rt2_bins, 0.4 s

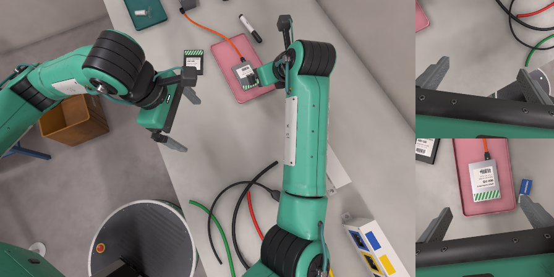R 818 -114 121, 26 41 -87, 84 -55 0, 110. L 562 -42 203, 11 -42 -90, -95 -32 4, 110. Camera 454 -187 666, 21 18 -96, 54 -84 -4

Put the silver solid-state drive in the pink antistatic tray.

1 128 128 128 128 128 128 0 128 128 128 128 128 128 0
